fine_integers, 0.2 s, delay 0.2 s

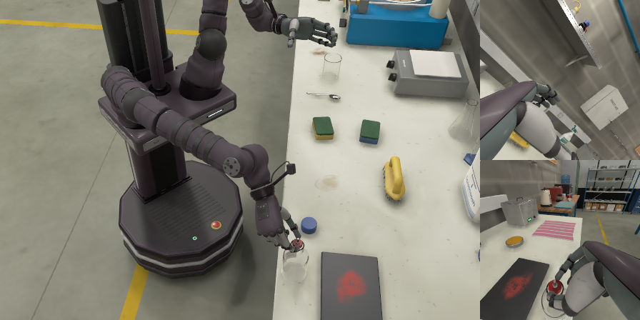R 886 -122 152, 43 38 -82, 68 -74 1, 11, tips 16 22 139, 15 60 141, 7 35 72, -9 34 63, -22 33 56. L 508 258 426, 90 -44 3, -44 -89 -9, 114, tips 15 24 137, 21 -109 141, 4 -109 141, -13 -110 136, -28 -111 118. Camera 1390 -688 1209, -56 43 -71, 61 79 -1
88609,-12217,15219,-26156,-10233,-8279,1117,1565,2167,13932,1463,6021,14062,671,3547,7156,-902,3398,6291,-2218,3324,5584,50775,25794,42605,19443,-5518,20485,11420,1504,2438,13741,2106,-10927,14061,398,-10931,14050,-1255,-10998,13595,-2802,-11108,11814

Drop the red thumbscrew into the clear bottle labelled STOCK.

88613,-12215,15234,-26154,-10235,-8280,1467,1560,1826,13944,1452,6339,14058,672,3595,7098,-904,3420,6255,-2220,3321,5592,50792,25778,42603,19437,-5526,20501,11420,1504,2438,13741,2106,-10927,14061,398,-10930,14050,-1255,-10998,13595,-2802,-11108,11814
